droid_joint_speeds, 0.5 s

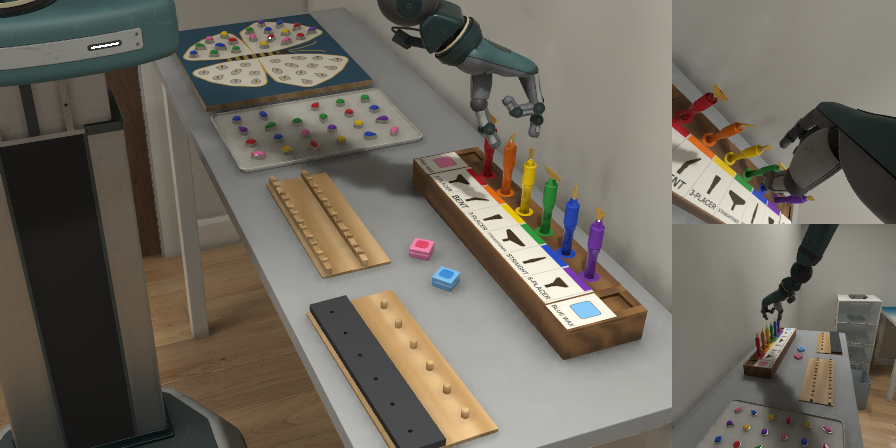R joints -68 50 99 -16 -24, 300 597 174, 30 10 -95, 5 99 13, 25, tips 15 19 124, 15 74 126, 7 43 74. Torso joints 776. Base. Camera 1246 5 747, -79 28 -55, 34 94 -1

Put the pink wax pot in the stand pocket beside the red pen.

[0.10, 0.11, 0.28, -0.24, 0.62, 0.74, 0.000, 0.000, 0.000, 0.000, 0.000, 0.000, 0.000, 0.000, 0.000, 0.000, 0.000, 0.000, 0.000]
